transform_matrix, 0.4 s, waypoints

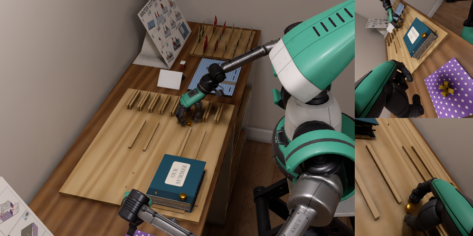R 395 -393 838, 1 0 -100, 95 31 0, 34, tips 15 22 125, 23 72 126, 7 71 126, -10 41 66, -22 39 59. L 517 225 940, 29 -5 -95, 20 98 1, 18, tips 17 -23 107, 17 -70 108, 6 -44 74, -10 -40 66, -21 -39 59. Base. Camera 349 1049 1923, 5 -80 -60, -100 -7 0
right matrix: -0.308 0.951 0.007 0.395 0.951 0.308 -0.005 -0.393 -0.006 0.005 -1.000 0.838; gripper: 0.034; thumb: 0.015 0.022 0.125; index: 0.023 0.072 0.126; middle: 0.007 0.071 0.126; ring: -0.010 0.041 0.066; little: -0.022 0.039 0.059
left matrix: -0.934 0.203 0.294 0.517 0.196 0.979 -0.054 0.225 -0.299 0.007 -0.954 0.940; gripper: 0.018; thumb: 0.017 -0.023 0.107; index: 0.017 -0.070 0.108; middle: 0.006 -0.044 0.074; ring: -0.010 -0.040 0.066; little: -0.021 -0.039 0.059
base: 0.000 0.000 0.000

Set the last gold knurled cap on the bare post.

right matrix: -0.308 0.951 0.007 0.396 0.951 0.308 -0.005 -0.393 -0.007 0.005 -1.000 0.833; little: -0.021 0.039 0.058
left thumb: 0.017 -0.024 0.107; middle: 0.006 -0.043 0.074; ring: -0.010 -0.041 0.065; little: -0.022 -0.039 0.059
